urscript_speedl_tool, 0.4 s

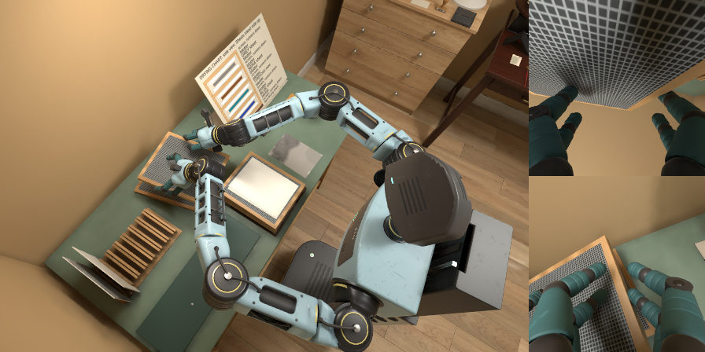R -213 877 583, -73 62 29, 60 38 70, 24, tips 18 -20 131, 19 20 131, -19 21 131, -19 -20 131. L -274 876 442, -69 67 27, -24 14 -96, 89, tips 19 53 131, 19 -53 131, -19 -53 131, -19 54 131. Base. Camera 1853, 3 89 45, 100 -4 0

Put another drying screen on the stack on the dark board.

speedl(in_tool([0.001, 0.000, 0.001, 0.00, 0.01, 0.00]), a=5) # right
rq_move(200) # right
set_thumb([0.000, 0.000, 0.000]) # right
set_index([0.000, 0.000, 0.000]) # right
set_middle([0.000, -0.001, -0.003]) # right
set_ring([0.000, 0.000, 0.000]) # right
speedl(in_tool([0.000, 0.000, 0.000, 0.00, 0.00, 0.00]), a=5) # left
rq_move(85) # left
set_thumb([0.000, 0.000, 0.000]) # left
set_index([0.000, 0.000, 0.000]) # left
set_middle([0.000, 0.000, 0.000]) # left
set_ring([0.000, 0.000, 0.000]) # left
set_base([-0.029, 0.003, -0.024])
